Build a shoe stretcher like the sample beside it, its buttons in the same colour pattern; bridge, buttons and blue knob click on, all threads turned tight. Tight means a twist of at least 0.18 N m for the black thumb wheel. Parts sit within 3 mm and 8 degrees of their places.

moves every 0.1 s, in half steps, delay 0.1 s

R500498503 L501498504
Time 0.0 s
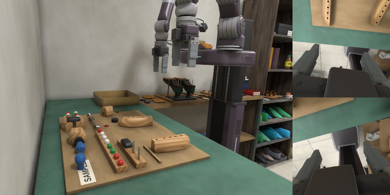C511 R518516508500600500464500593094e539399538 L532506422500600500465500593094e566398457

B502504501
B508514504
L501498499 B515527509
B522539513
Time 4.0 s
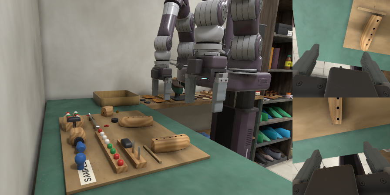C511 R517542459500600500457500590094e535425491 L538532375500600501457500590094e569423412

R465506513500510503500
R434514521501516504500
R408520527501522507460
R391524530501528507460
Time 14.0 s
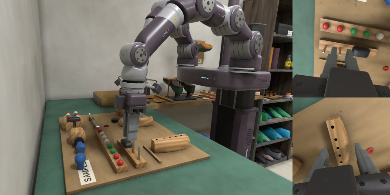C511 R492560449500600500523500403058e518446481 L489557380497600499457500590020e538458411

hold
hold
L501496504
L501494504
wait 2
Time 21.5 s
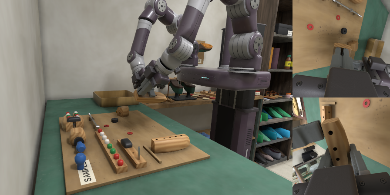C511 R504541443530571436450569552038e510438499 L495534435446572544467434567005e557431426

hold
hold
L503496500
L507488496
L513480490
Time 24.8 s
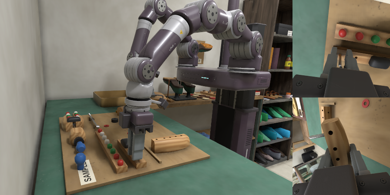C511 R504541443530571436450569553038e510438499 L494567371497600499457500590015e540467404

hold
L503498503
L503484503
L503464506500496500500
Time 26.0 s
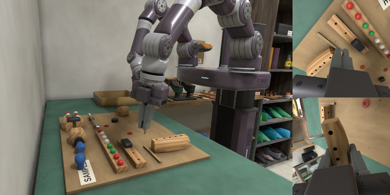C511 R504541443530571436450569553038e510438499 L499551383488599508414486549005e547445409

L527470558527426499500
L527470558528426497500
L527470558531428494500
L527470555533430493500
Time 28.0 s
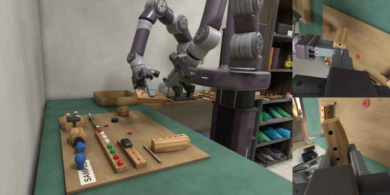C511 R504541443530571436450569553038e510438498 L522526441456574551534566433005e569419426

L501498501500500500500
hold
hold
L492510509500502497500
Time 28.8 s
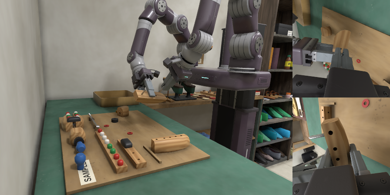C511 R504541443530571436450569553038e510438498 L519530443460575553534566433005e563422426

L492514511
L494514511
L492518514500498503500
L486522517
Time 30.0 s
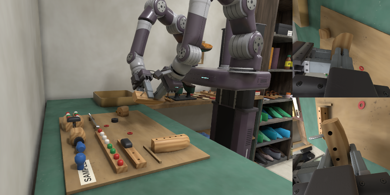C511 R502543444528573437448566554038e509438499 L513539449460574554534567434005e554430426

hold
L500500503500502497500
L507488496500504494500
L511484494499504493500
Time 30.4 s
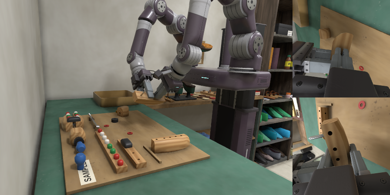C511 R503542444529572437448567554038e510438499 L513539449460574554534566433005e554429426

L510484493
L507490496500502497500
hold
hold
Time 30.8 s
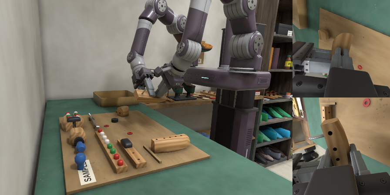C511 R504541443530571436451569553038e510438498 L514537447464576554535565432005e556427426

hold
L504496501500500503500
L501500504500500503511
hold
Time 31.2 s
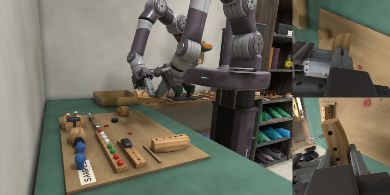C511 R504541443530571436451569553038e510438498 L514537448464576554535565432005e556427426

hold
hold
hold
L507490496
L514480489
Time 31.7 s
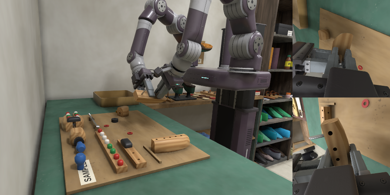C511 R504541443530571436450569553038e510438498 L514537448463576554535565432016e556427426

L521470482
R504498504 L523464480
R509498514500504500500 L516476487
R514498528500508500500 L507490496
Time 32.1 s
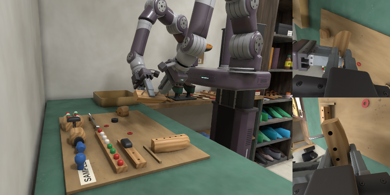C511 R504541443530571436450569553038e510438499 L518532444463576554535565432016e561423426

R526498551500512500500
R536498572500518500500
R543498585500522500500
R546498588500522500500 L496498507
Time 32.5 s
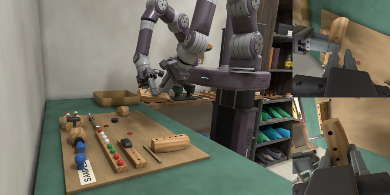C511 R508541453524571433455569557038e512434504 L518531443463576554535565432016e562422426

R546498588501520499500 L462494524
R540498579501520499500 L424494545500498500514
R530498561500516500500 L401500563
R521500541500510500500 L397506572
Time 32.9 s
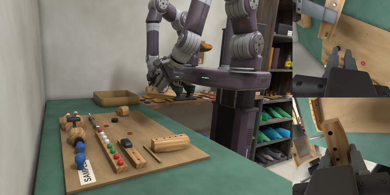C511 R517541471513571431465569564038e514431514 L510530448463576554535565432024e558423429

R513500521 L400508578
R506498506 L413508579499504504500
L438506565487522516500
L461504548475540528500
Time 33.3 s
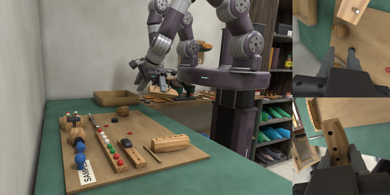C511 R519541476510571430468569565038e514431517 L490532464464576554534564431030e546429439

L475502534468552535500
L480502531466558537500
L482502530466560534500
L483504528465562533500
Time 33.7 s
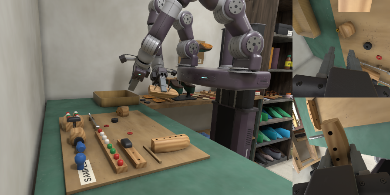C511 R520541476510571430468569565038e514431517 L483534472465579550493551414030e544431446

L483504528466562534500
L486502531468562533500
L486502531468562530500
L486504531468564530500
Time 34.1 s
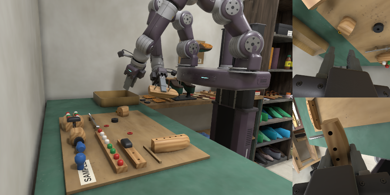C511 R519541476510571430468569565038e514431517 L479535479468583545445522420030e542433452

L486506528468564530500
L487508530468564527500
L486510528469564526500
L486510528470564524500
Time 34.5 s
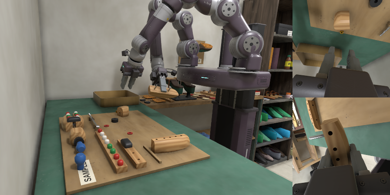C511 R519541476510571430468569565038e514431517 L475537485470587539412491454030e540435457

L487512527470566524500
L486514525470566524500
L487518524470568521500
L489520523472568520500
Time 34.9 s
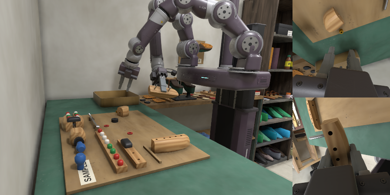C511 R519541476510571430468569565038e514431517 L472540491473590533405469505030e537440462

L489522520472568520500
L489524520472570520500
L490528516473570518500
L493530513473570516500
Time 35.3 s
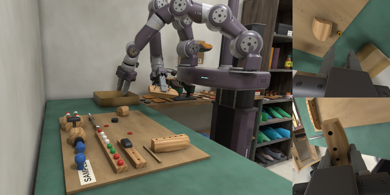C511 R519541476510571430468569565038e514431517 L469545496475593527426464557030e534446467

L493532510475570514500
L493532507475572514500
L494532509476572513500
L496532507476572513500
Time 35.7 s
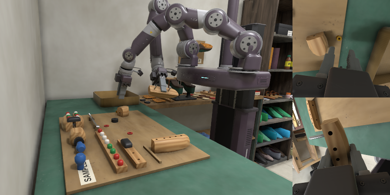C511 R519541476510571430468569565038e514431517 L467552498478595522470472591030e531454471

L494532506476572510500
L494534506476572510500
L494532506477570509500
L497530506482566507500
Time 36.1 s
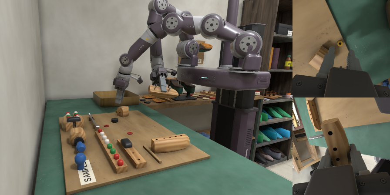C511 R519541476510571430468569565038e514431517 L465560500481597516524489597030e529462474

L497526503487544504500
L499524501493524504500
hold
L503502500
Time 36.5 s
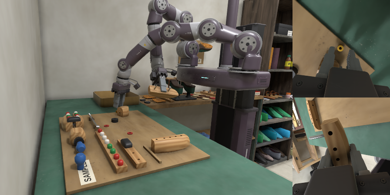C511 R519541476510571430468569565038e514431517 L464566501483598512556500583030e528470476

hold
L503498500500500500500
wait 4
L503498497
R504498499 L504498496
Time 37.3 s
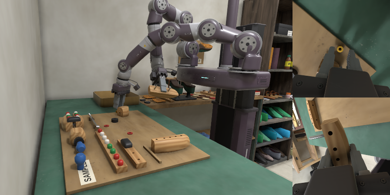C511 R519541476510571430468569565038e514431517 L464567501483598512557500582030e528470476

hold
hold
hold
L501518499
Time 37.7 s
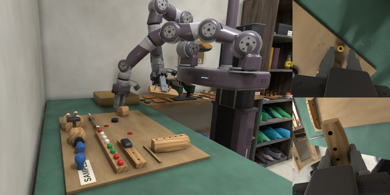C511 R520541476510571430468569565038e514431517 L464567500483598512557500582030e528470475

L500536497
L501532496
L501514499500500500470
hold
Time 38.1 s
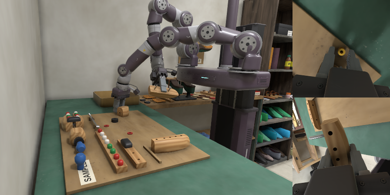C511 R520541476510571430468569565038e514431517 L464572500483598512557500582027e527474475

hold
hold
R501498499
L504490499
L506476497501498501500
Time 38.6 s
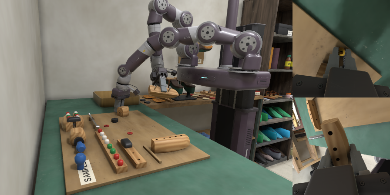C511 R520541476510571430468569565038e514431517 L464573500483598512557500582014e527475476

L510440490506490503500
L515404479510482504500
R504498499 L525388466514474506500
L535392456517468506500
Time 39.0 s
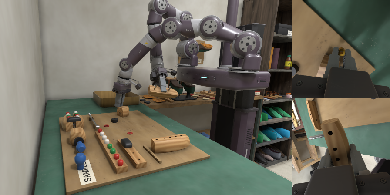C511 R519541476510571430468569565038e514431517 L465562498480597514551498586014e529462473

L541400445520466506500
L546408439520466506500
L549416433521468504500
L554420429523468503500
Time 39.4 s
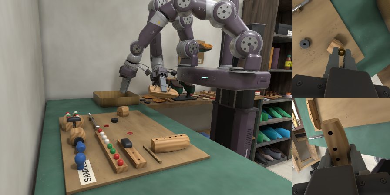C511 R520541476510571430468569565038e514431517 L473540488470593521529488595014e540439464

Re501500501 L555424425524468504500e565426446
R503498497 L558428422524468504500
R494498486500498500500 L561438419524468501500
R483500469501496499500 L565452415525470500500
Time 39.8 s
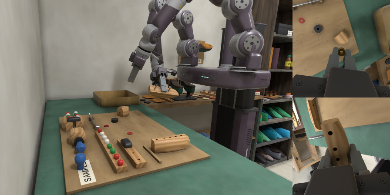C511 R520541476510571430468569565038e514431517 L484524472461587529507472596014e555423453

R467498442501492499500 L566470411527470501500
R454498418501488499500 L566486408527470501500
R446498404500484497500 L566504408528472500500
R442498400500484497500 L566518408528472500500
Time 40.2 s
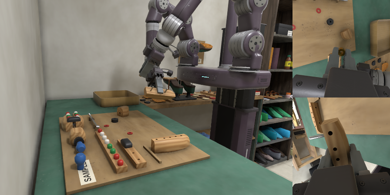C511 R513541464515572432465568564038e514432510 L497517454453581536487454588014e570419443

R442498403500486497500 L563530414528474500500
R446496410500486497500e491516475 L558536425525476500500e500524441
R462496434499490499500 L534538457516484499500
R474496458499494499500 L511532489507492499500
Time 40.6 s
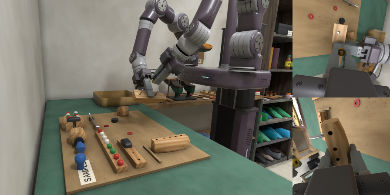C511 R501542444525572435460569560038e511438500 L510523436445572542472437572014e574423432

R487496482 L501518504
hold
Re489498494
hold
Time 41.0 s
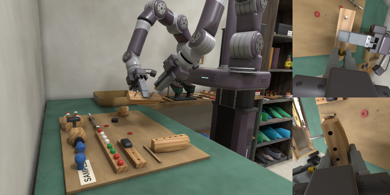C511 R498541438527571435459569559038e510441497 L512528434444571542469435569014e572426429

hold
hold
hold
R501498504 L500498503
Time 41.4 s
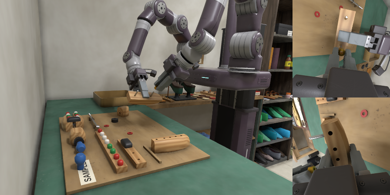C511 R498541438527571435459569559038e509440497 L512528434444571542469435569014e572426429

hold
R500498503
hold
hold
hold
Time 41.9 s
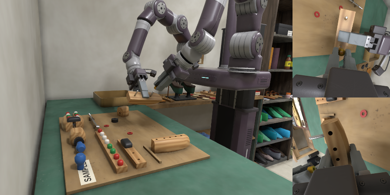C511 R498541438527571435459569559038e509441497 L511528434444571542469435569014e572426429

L499504507500502500500
L496510510501502499500
L494514511503502500500
L494512509503502500500
L496510510
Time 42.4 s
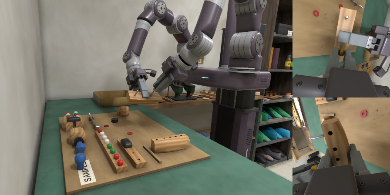C511 R498541438527571435459569559038e509441497 L510530436445571544469434569014e569427429

L496512513
L494512511
L493514513
L492518517
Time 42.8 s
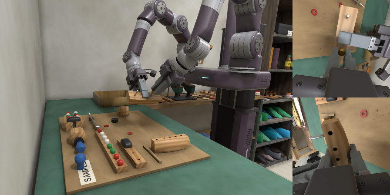C511 R498541438527571435459569559038e509441497 L509533437446571545470434568014e567430428

L492520517
L493514513
L497508508
L500502506
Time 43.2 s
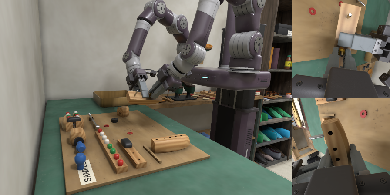C511 R498541438527571435459569559038e509441497 L507537440446571545469434568014e564433429

hold
hold
L501498501500500500510
hold
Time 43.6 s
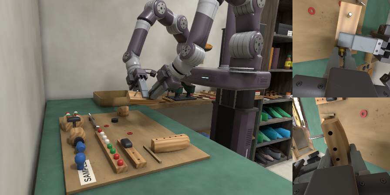C511 R498541438527571435459569559038e509441497 L507537441446571545469434568014e564433429

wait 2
L503496500
L507490496
L511482489
L516472482
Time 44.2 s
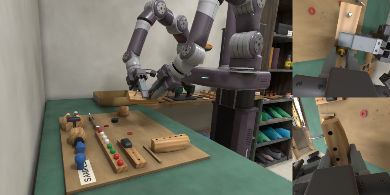C511 R498541438527571435459569559038e509441497 L507536440446571545469434568024e565432429

L523466477
R501500504507506496500 L537472477
R504504507516516490500 L552484481
R506512511528530480500 L559496489
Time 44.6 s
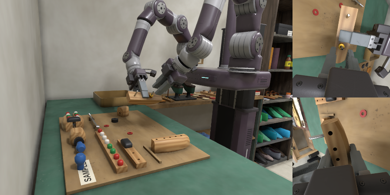C511 R497542438527572436460569561038e509440497 L512531436445571544469434568024e570428428

R507516513540544474500 L555506496
R507520516547552473500 L534506500
R507520518548556474500
R504522518549562479500
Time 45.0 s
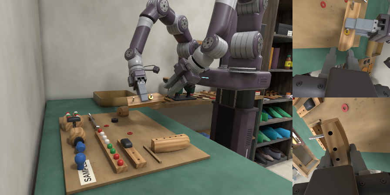C511 R498545440524581447487557581038e512438494 L522531434445571545469434568024e575427427

R506520517547564484500 L501500504
R509518517544568487500
R509516517544568490500
R507518518542570494500
